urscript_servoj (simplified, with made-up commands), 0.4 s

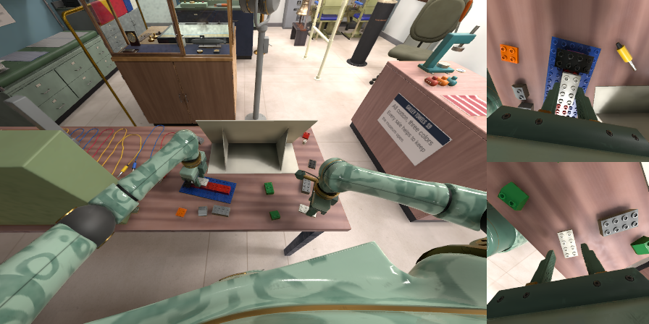R joints 17 65 -45 124 81 -96 26, 300 -313 47, 0 1 -100, 80 -60 0, 50. L joints 53 11 -59 71 82 -114 -32, 502 77 52, -1 0 -100, 89 -46 -1, 31. Torso joints 385. Base. Camera 124 -17 614, 60 -14 -79, -23 -97 0
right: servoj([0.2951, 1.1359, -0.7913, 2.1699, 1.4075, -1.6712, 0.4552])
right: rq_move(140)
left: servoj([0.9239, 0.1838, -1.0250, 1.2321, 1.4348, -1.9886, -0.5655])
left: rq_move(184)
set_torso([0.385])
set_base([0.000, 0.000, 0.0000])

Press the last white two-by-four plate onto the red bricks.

left: servoj([0.9132, 0.1896, -1.0228, 1.2248, 1.4144, -1.9589, -0.5865])
left: rq_move(254)
